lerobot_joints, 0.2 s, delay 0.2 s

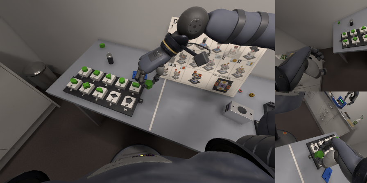R joints 104 54 -95 125 117 -58 -29, 372 -95 166, 1 -1 -100, -9 100 -1, 20, tips 15 30 124, 24 65 125, 6 65 124, -10 42 56, -22 42 51. L joints 76 110 -40 120 104 -83 15, 339 460 307, 0 0 -100, -100 0 0, 37, tips 15 -21 124, 24 -73 126, 6 -73 126, -10 -41 66, -21 -39 60. Torso joints 627. Base. Camera 119 -11 505, 54 -8 -84, -15 -99 0
{"right_j1.pos": 104.1, "right_j2.pos": 54.2, "right_j3.pos": -95.0, "right_j4.pos": 125.2, "right_j5.pos": 116.9, "right_j6.pos": -57.9, "right_j7.pos": -29.0, "right_grip.pos": 21, "right_thumb_x.pos": 15.0, "right_thumb_y.pos": 29.9, "right_thumb_z.pos": 123.6, "right_index_x.pos": 23.5, "right_index_y.pos": 65.5, "right_index_z.pos": 124.8, "right_middle_x.pos": 6.1, "right_middle_y.pos": 64.9, "right_middle_z.pos": 124.3, "right_ring_x.pos": -10.0, "right_ring_y.pos": 42.4, "right_ring_z.pos": 56.0, "right_little_x.pos": -21.8, "right_little_y.pos": 41.8, "right_little_z.pos": 50.8, "left_j1.pos": 76.1, "left_j2.pos": 110.5, "left_j3.pos": -40.1, "left_j4.pos": 119.5, "left_j5.pos": 104.2, "left_j6.pos": -82.9, "left_j7.pos": 15.5, "left_grip.pos": 39, "left_thumb_x.pos": 14.5, "left_thumb_y.pos": -20.9, "left_thumb_z.pos": 124.1, "left_index_x.pos": 23.8, "left_index_y.pos": -73.2, "left_index_z.pos": 125.9, "left_middle_x.pos": 5.6, "left_middle_y.pos": -72.9, "left_middle_z.pos": 125.6, "left_ring_x.pos": -10.0, "left_ring_y.pos": -40.7, "left_ring_z.pos": 66.2, "left_little_x.pos": -21.2, "left_little_y.pos": -39.0, "left_little_z.pos": 59.6, "t1.pos": 626.5, "forward.pos": 0.0, "left.pos": 0.0, "turn_left.pos": 0.0}

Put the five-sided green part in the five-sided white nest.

{"right_j1.pos": 92.0, "right_j2.pos": 35.1, "right_j3.pos": -97.9, "right_j4.pos": 113.4, "right_j5.pos": 114.1, "right_j6.pos": -54.4, "right_j7.pos": -44.5, "right_grip.pos": 6, "right_thumb_x.pos": 17.4, "right_thumb_y.pos": 47.3, "right_thumb_z.pos": 118.5, "right_index_x.pos": 21.9, "right_index_y.pos": 55.2, "right_index_z.pos": 121.9, "right_middle_x.pos": 6.0, "right_middle_y.pos": 56.7, "right_middle_z.pos": 121.3, "right_ring_x.pos": -10.1, "right_ring_y.pos": 42.6, "right_ring_z.pos": 55.9, "right_little_x.pos": -21.1, "right_little_y.pos": 40.9, "right_little_z.pos": 51.2, "left_j1.pos": 76.1, "left_j2.pos": 110.3, "left_j3.pos": -39.6, "left_j4.pos": 119.5, "left_j5.pos": 104.3, "left_j6.pos": -83.3, "left_j7.pos": 15.6, "left_grip.pos": 39, "left_thumb_x.pos": 14.7, "left_thumb_y.pos": -20.1, "left_thumb_z.pos": 124.1, "left_index_x.pos": 23.8, "left_index_y.pos": -73.2, "left_index_z.pos": 125.9, "left_middle_x.pos": 5.6, "left_middle_y.pos": -73.0, "left_middle_z.pos": 125.6, "left_ring_x.pos": -10.0, "left_ring_y.pos": -40.7, "left_ring_z.pos": 66.2, "left_little_x.pos": -21.0, "left_little_y.pos": -38.9, "left_little_z.pos": 59.7, "t1.pos": 625.0, "forward.pos": 0.3, "left.pos": 0.0, "turn_left.pos": 0.0}
